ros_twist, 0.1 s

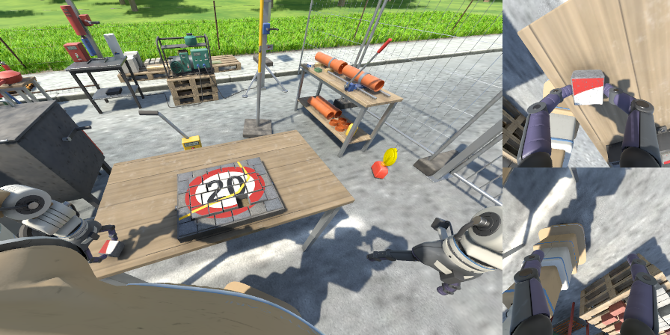R 308 -295 1007, 0 0 -100, -14 -99 0, 126, tips 0 -74 146, 0 74 147. L 100 577 850, 0 0 -100, 97 26 0, 42, tips 0 32 146, 0 -26 146. Base. Camera 90 30 1485, 64 24 -73, 35 -94 0

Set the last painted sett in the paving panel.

right_twist: {linear: {x: 0.000, y: 0.000, z: 0.000}, angular: {x: 0.00, y: 0.00, z: 0.00}}
right_gripper: {position: 0.126}
right_thumb: {thumb_x: 0.000, thumb_y: 0.000, thumb_z: 0.000}
right_index: {index_x: 0.000, index_y: 0.000, index_z: 0.000}
left_twist: {linear: {x: 0.001, y: -0.002, z: 0.174}, angular: {x: -0.01, y: 0.01, z: 0.05}}
left_gripper: {position: 0.027}
left_thumb: {thumb_x: 0.000, thumb_y: 0.000, thumb_z: 0.000}
left_index: {index_x: 0.000, index_y: -0.015, index_z: 0.010}
cmd_vel: {linear: {x: 0.000, y: 0.000}, angular: {z: 0.00}}
